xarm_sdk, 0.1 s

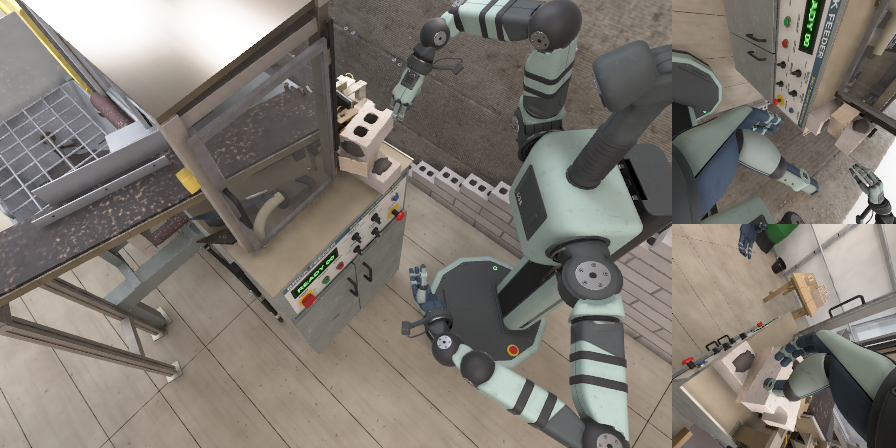R 403 -278 1234, 11 -9 -99, 61 79 -1, 27, tips 12 20 104, 20 59 105, 6 59 105, -8 34 55. L 400 134 1132, 9 -95 29, -11 28 95, 81, tips 12 11 103, 18 -89 104, 3 -90 105, -10 -90 102. Camera 523 471 2043, 7 -46 -88, -100 1 -9
right.set_servo_cartesian([402.8, -278.1, 1233.8, -179.7, 8.4, 142.7])
right.set_gripper_position(284)
right.move_thumb(12.5, 19.8, 104.3)
right.move_index(19.6, 59.3, 105.4)
right.move_middle(5.8, 59.4, 105.0)
right.move_ring(-8.1, 33.7, 55.1)
left.set_servo_cartesian([400.0, 133.7, 1131.8, 73.0, -4.7, 6.6])
left.set_gripper_position(850)
left.move_thumb(12.3, 10.9, 103.1)
left.move_index(17.8, -89.3, 104.1)
left.move_middle(2.9, -90.0, 105.2)
left.move_ring(-10.3, -90.4, 102.2)

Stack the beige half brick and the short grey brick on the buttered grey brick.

right.set_servo_cartesian([373.2, -276.8, 1238.0, -179.5, 8.0, 142.8])
right.set_gripper_position(281)
right.move_thumb(12.5, 19.3, 104.2)
right.move_index(20.0, 59.6, 105.4)
right.move_middle(5.8, 59.3, 105.0)
right.move_ring(-8.1, 33.8, 54.4)
left.set_servo_cartesian([400.6, 134.0, 1131.9, 73.0, -4.7, 6.7])
left.move_thumb(13.2, 11.1, 102.4)
left.move_index(17.7, -89.0, 104.5)
left.move_middle(3.5, -89.8, 105.8)
left.move_ring(-10.2, -90.4, 102.3)
